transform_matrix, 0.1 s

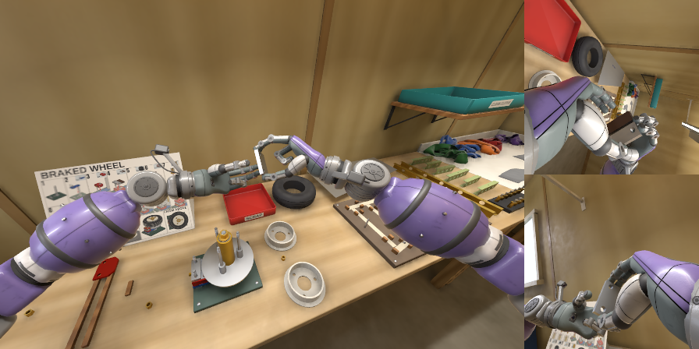R 524 5 1172, -1 93 -36, 72 26 65, 55, tips 15 12 124, 24 82 125, 6 82 125, -10 42 56. L 531 39 1153, 0 -94 34, -71 24 66, 64, tips 15 -7 124, 24 -86 126, 6 -86 125, -10 -40 66. Base. Head 1 33. Camera 160 2 1373, 84 2 -54, 2 -100 0
right matrix: -0.698 0.716 -0.010 0.524 0.252 0.258 0.933 0.005 0.670 0.649 -0.360 1.172; gripper: 0.055; thumb: 0.015 0.012 0.124; index: 0.024 0.082 0.125; middle: 0.006 0.082 0.125; ring: -0.010 0.042 0.056
left matrix: 0.706 -0.708 -0.003 0.531 0.237 0.240 -0.941 0.039 0.668 0.664 0.337 1.153; gripper: 0.064; thumb: 0.015 -0.007 0.124; index: 0.024 -0.086 0.126; middle: 0.006 -0.086 0.125; ring: -0.010 -0.040 0.066
base: 0.000 0.000 0.000
head: 0.020 0.573

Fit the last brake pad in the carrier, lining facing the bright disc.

right matrix: -0.698 0.716 -0.010 0.524 0.252 0.258 0.933 0.006 0.670 0.649 -0.360 1.182; gripper: 0.040; thumb: 0.016 0.030 0.122; index: 0.023 0.073 0.125; middle: 0.006 0.073 0.124
left matrix: 0.683 -0.728 -0.051 0.528 0.180 0.236 -0.955 0.075 0.707 0.644 0.293 1.140; index: 0.024 -0.085 0.126
head: 0.022 0.570
